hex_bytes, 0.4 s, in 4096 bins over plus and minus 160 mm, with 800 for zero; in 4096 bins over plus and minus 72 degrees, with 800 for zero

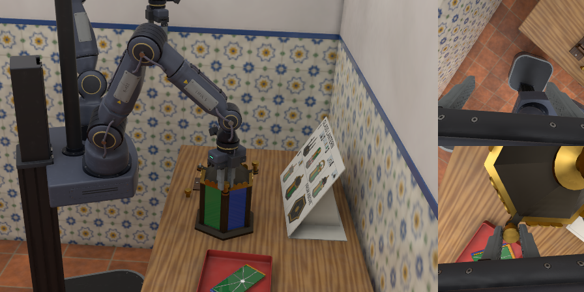R 50 836 1501, -1 100 0, 82 1 57, 25. L -223 568 2192, 0 100 0, 51 0 -86, 110. Camera 1040, 2 43 90, 100 -4 0

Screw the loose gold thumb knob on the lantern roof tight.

7FF7FE8007FA809DBDD22800801800800800800000
